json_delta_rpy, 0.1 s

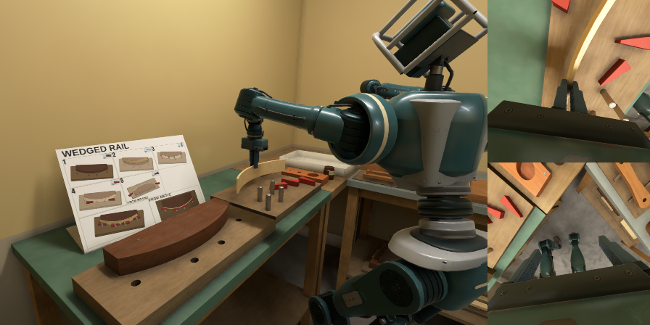R 391 -144 251, 0 0 -100, 0 -100 0, 110. L 558 285 120, -2 0 -100, -83 -56 1, 8. Base. Camera -487 716 437, 91 -33 -26, -34 -94 2

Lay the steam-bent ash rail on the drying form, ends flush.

{"left": {"position": {"x": -6.8, "y": 2.1, "z": 16.5}, "rotation": {"roll": 0.0, "pitch": -0.1, "yaw": 2.2}, "grip": 0.00}}
